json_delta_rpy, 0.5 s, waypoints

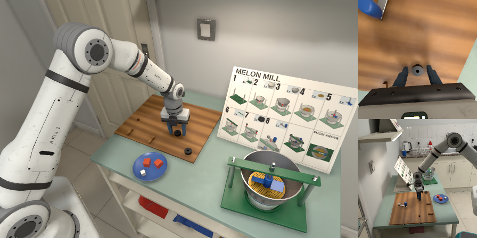R 615 109 25, 1 0 -100, 56 -83 1, 49. Base. Camera 224 -432 693, 45 60 -66, 75 -66 -8

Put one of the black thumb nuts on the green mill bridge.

{"arm": {"position": {"x": 0.1, "y": 0.1, "z": -3.8}, "grip": 0.00}, "base": {"forward": -0.2, "left": 0.0, "turn_left": 0.0}}
